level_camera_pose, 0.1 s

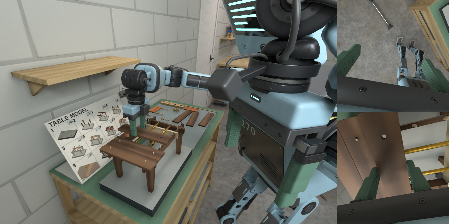R -116 372 612, 1 100 0, 45 -1 89, 49. L 130 181 206, 0 100 0, -23 0 97, 110. Base. Camera 621, 1 43 90, 100 -1 0
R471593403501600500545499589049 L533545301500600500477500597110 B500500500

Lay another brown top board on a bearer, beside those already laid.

R471596403500600500545500589039 L532545302
